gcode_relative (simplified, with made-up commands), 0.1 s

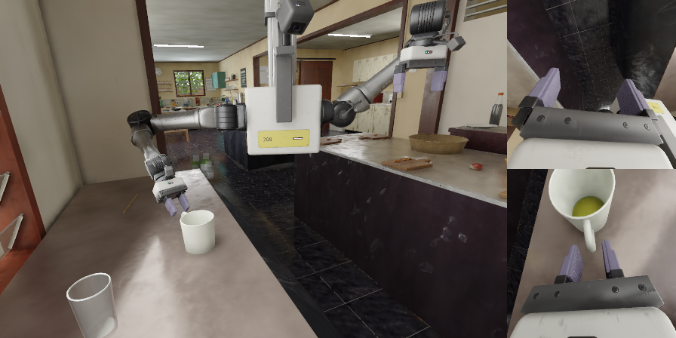R 367 -364 90, 50 50 -71, 71 -70 0, 34. L 353 357 444, 0 0 -100, 0 -100 0, 94. Base. Camera 1119 -77 445, -96 -5 -29, -4 100 -4

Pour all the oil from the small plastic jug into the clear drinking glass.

T1 G91 G1 X5.3 Y5.0 Z-6.4 A0.0 B0.0 C0.0 S32.1
